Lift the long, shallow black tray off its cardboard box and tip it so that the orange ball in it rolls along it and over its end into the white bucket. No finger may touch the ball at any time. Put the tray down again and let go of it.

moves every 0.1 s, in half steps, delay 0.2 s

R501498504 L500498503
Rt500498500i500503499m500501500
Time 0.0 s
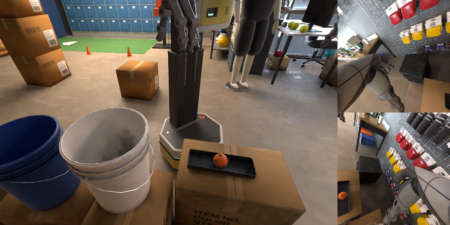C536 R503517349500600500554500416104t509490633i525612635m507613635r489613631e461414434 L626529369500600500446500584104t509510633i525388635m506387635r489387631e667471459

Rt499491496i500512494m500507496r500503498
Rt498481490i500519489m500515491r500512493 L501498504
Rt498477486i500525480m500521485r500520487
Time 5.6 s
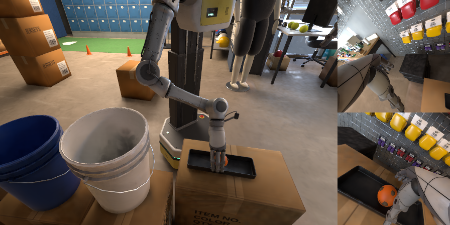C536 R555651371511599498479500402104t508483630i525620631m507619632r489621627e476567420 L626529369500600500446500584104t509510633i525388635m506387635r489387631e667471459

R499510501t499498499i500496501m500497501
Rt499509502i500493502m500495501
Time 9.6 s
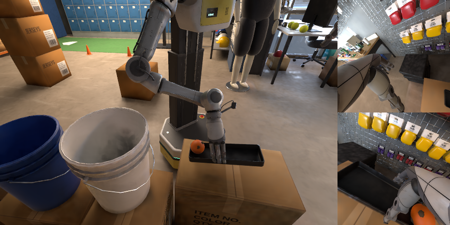C536 R555632368526596493477499403095t509493634i524605637m507604636r489604632e464560419 L626529369500600500446500584104t509510633i525388635m506387635r489387631e667471459

R478392471499506493500t497538502i500485502r501494500e464454470
R470390471499506493500t497538502e460448475
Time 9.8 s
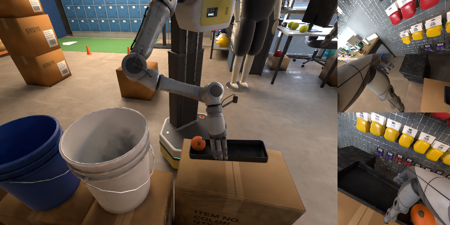C536 R554624366528596493476499403095t509493634i524605637m507604636r489604632e463558417 L626529369500600500446500584104t509510633i525388635m506387635r489387631e667471459

R461394470497506491500t497538502e455444481
R456396470497508491500t497538502r500494500e452438484
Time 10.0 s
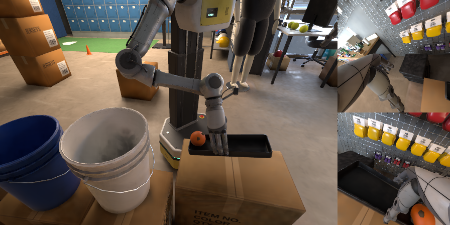C536 R552613363531595491474500403095t509493634i525605637m507603636r489604632e459554415 L626529369500600500446500584104t509510633i525388635m506387635r489387631e667471459

R450400470496508490500t497538502e448434488
R446402471498508489500t497538502m499488499e444428492
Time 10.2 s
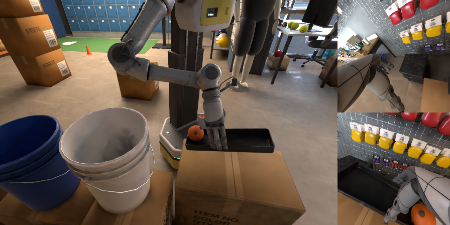C536 R547603360534594490472500404095t509492634i525604637m507603636r489603632e453548413 L626529369500600500446500584104t509510633i525388635m506387635r489387631e667471459

R439406472498508489500t497539502r500493501e441424501
R433408472498508489500t497539502e439416508
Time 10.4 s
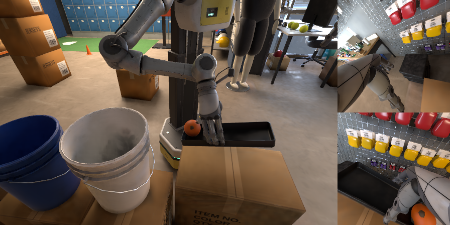C536 R542593356537592488469500405095t509492634i525604637m507603636r489603631e448541412 L626529369500600500446500584104t509510633i525388635m506387635r489387631e667471459

R429412473496508487500t497539502e436408516
R424416475495508486500t497539502r500494500e435400525
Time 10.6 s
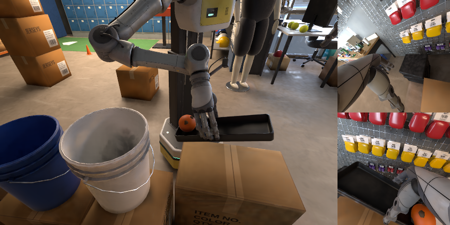C536 R536583353541590486466501406095t509492634i525604637m507603636r489603632e441533412 L626529369500600500446500584104t509510633i525388635m506387635r489387631e667471459

R417420476493508484500t497539502r500495500e438392533
R414424479493508484500t497539502
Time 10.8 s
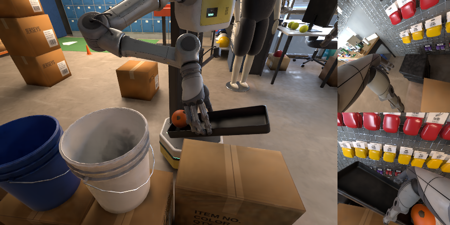C536 R526572349547587483463502407095t509492634i525603637m507603636r489603632e430518416 L626529369500600500446500584104t509510633i525388635m506387635r489387631e667471459

R410432480494508481500t497539502i499487502r500494500
R407438483494508479500t497539502
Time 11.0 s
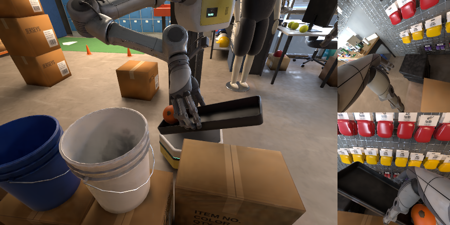C536 R519566347550584480461502408095t509492634i525603637m506602636r489603632e427512418 L626529369500600500446500584104t509510633i525388635m506387635r489387631e667471459

R401444485492508477500t497539502
R397450486491508476500t497539502
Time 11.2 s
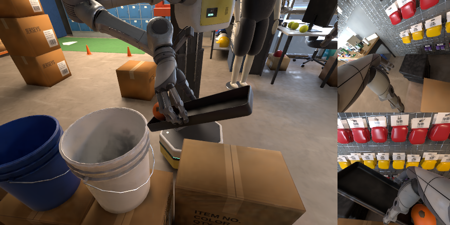C536 R507558344558578477458504409095t509492634i525604637m506603636r489603632e418496428 L626529369500600500446500584104t509510633i525388635m506387635r489387631e667471459

R393462491490510471500t497539502
R388470495487510468500t496539502r500493501e471556607
